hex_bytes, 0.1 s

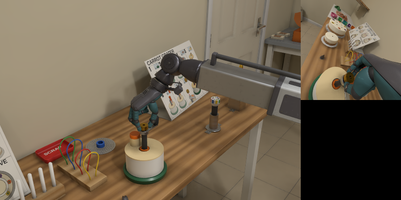R -32 566 961, 1 100 0, -95 1 -30, 22, tips 15 29 121, 23 66 122, 6 65 122, -8 30 73, -17 31 64. Base. Camera 1635, -1 44 90, 100 2 0

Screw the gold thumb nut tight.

8027FA8018027FAADAEDB80482D7E67FD7EC7F98027EC7F38017FB7F18018027F4800800800
